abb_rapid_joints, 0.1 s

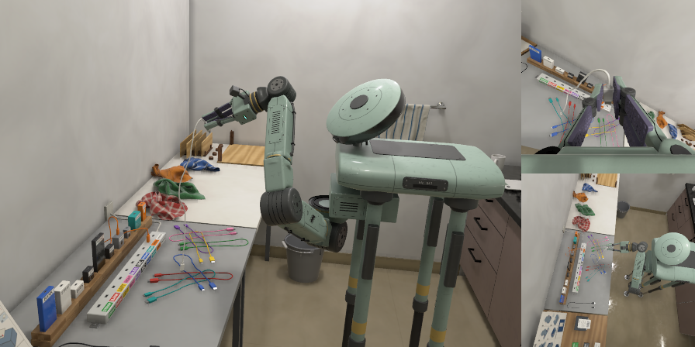R joints -67 116 21 106 -90 -102 98, 612 19 1381, 89 -8 -46, 19 -84 51, 16. Torso joints 618. Base. Camera 281 1556 1734, 10 -94 -31, -99 -12 4
MoveAbsJ [-66.7,116.0,20.9,106.4,-90.5,-101.6,97.8], vmax, fine, tool0;
g_MoveTo 15.8;
Set_torso [618.2];
Set_base [0.0,0.0,0.0];

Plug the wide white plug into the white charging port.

MoveAbsJ [-64.5,116.5,18.4,110.1,-93.1,-100.0,96.0], vmax, fine, tool0;
g_MoveTo 0.5;
